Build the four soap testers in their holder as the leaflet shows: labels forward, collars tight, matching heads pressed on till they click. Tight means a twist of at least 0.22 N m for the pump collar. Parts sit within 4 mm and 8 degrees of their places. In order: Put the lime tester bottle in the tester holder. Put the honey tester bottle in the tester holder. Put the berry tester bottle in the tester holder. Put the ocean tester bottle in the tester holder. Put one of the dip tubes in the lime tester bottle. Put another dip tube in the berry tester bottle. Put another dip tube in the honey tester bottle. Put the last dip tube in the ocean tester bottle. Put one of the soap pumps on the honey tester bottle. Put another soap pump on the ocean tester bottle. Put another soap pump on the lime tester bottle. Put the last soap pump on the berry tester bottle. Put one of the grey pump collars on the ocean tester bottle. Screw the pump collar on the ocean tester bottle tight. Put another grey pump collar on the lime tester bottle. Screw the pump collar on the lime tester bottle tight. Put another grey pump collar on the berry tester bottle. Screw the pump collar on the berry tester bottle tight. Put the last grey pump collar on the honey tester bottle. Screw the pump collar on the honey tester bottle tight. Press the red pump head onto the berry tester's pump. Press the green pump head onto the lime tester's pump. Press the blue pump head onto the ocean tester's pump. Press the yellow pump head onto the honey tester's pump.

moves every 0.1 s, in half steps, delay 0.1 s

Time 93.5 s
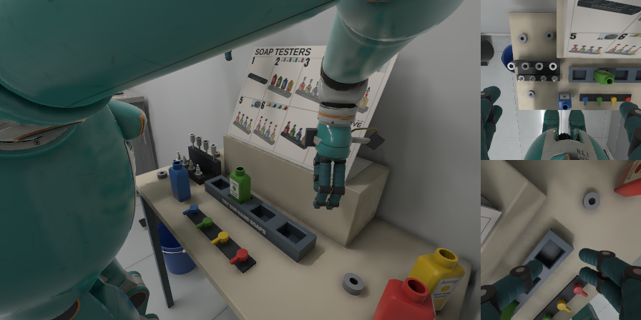C526 R542563339500600500497500400040t500471646i512528647m488528647e513484274 L480503427500600501562501422126t500575645i512426647m488426647e420475457

R584498446500408500500
R587500446500410500500
R587500449500412500500
R589502450498414499500
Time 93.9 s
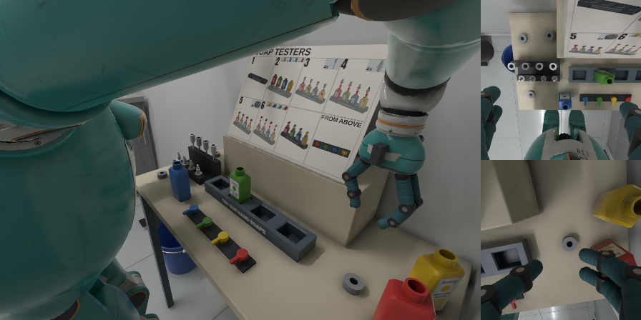C526 R561563327499600500561501420040t500471646i512528647m488528647e513486272 L480503427500600501562501422126t500575645i512426647m488426647e420475457

R590506451498416499500
R586512453500416500500
R568518461500418500500
R548522473500422500500
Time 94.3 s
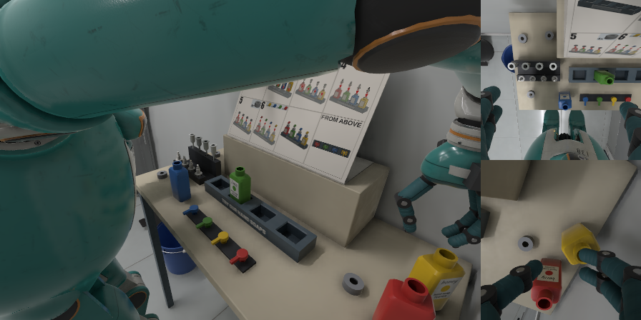C526 R578564317499600500594501465040t500471646i512528647m488528647e517491278 L480503427500600501562501422126t500575645i512426647m488426647e420476457

R526522485501436498500
R511518494500456497500
R503508497498478499500
R500502500
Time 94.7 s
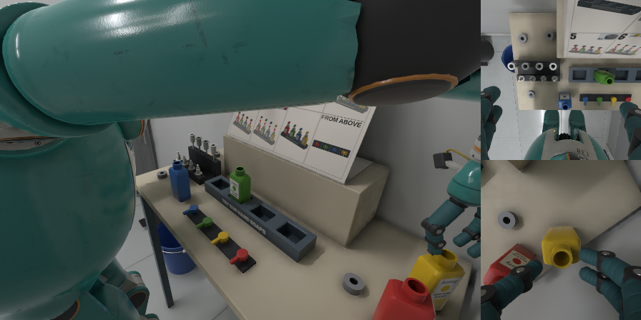C526 R585569313500600500599500513040t500471646i512528647m488528647e519495281 L480503427500600501562501422126t500575645i512426647m488426647e420476457

hold
hold
R500504503500502500500
R500510506500504500500
R500514503500504500500
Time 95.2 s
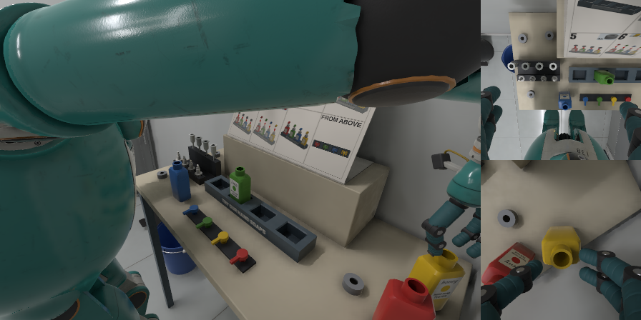C526 R585569314500600500599500513040t500471646i512528647m488528647e519496281 L480503427500600501562501422126t500575645i512426647m488426647e420475457

R500514500
R500516500
R500518500
R500514500
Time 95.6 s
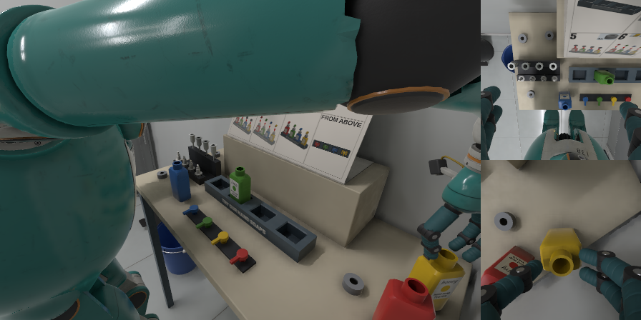C526 R585573314500600500599500512040t500471646i512528647m488528647e519497282 L480503427500600501562501422126t500575645i512426647m488426647e420476457

hold
hold
hold
Rt500505500i500494500m500495500
hold
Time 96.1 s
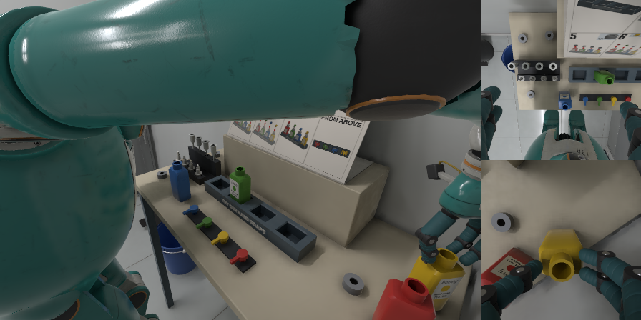C526 R585575314500600500599500512040t500471646i512528647m488528647e520498282 L480503427500600501562501422126t500575645i512426647m488426647e420476457

Rt500505500i500494500m500495500
Rt500505500i500494499m500495500
Rt500505500i500494500m500495500
Rt500505500i500494500m500495500
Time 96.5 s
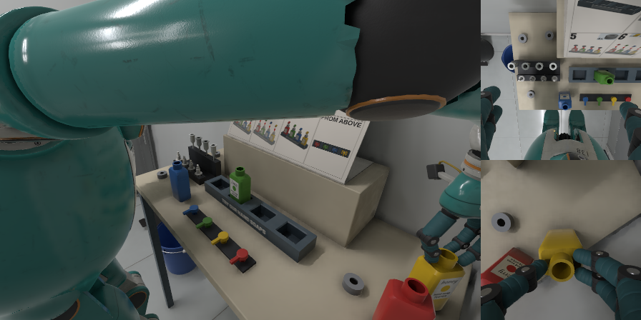C526 R585575314500600500599500512027t500477646i512521647m488522647e520498282 L480503427500600501562501422126t500575645i512426647m488426647e420476457

Rt500505500i500495500m500495500
Rt500503500i500494500m500495500
R500498500t500503499i500497499m500498499
R500496500t500508497i500494498m500495498
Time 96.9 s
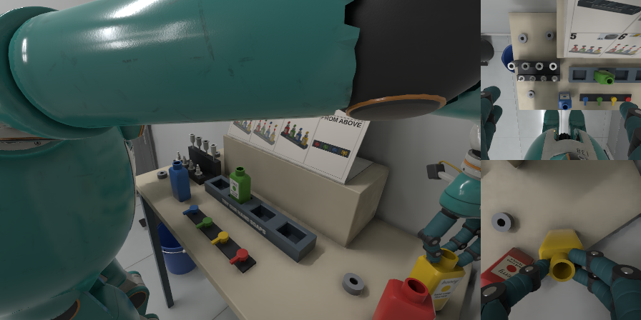C526 R585575314500600500599500512020t500480646i512516648m488518647e520498282 L480503427500600501562501422126t500575645i512426647m488426647e420476457

R497486500500506500500t500513495i500491496m500492497
R492472503500516500500t500514494i500490496m500490496
R471460518501528498500t500514495i500490496m500489496
R443456538501538498500t500513495
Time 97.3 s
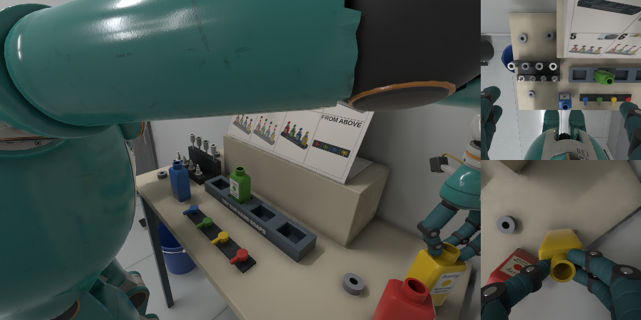C526 R583570315500600500600500503018t500482645i512515647m488518646e519496281 L480503427500600501562501422126t500575645i512426647m488426647e420476457

R420462550500542500500
R408472558499538502500
R403480559500536500500
R402482561502540501500
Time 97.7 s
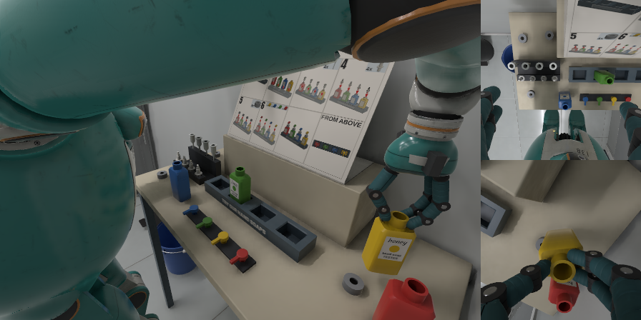C526 R568563324501600500597499477017t500482645i512515647m488518646e515489274 L480503427500600501562501422126t500575645i512426647m488426647e420476457

R402484561502540501500e491480495
R402486561502536501500e496480505
R402492561502536501500
R405502558500540503500
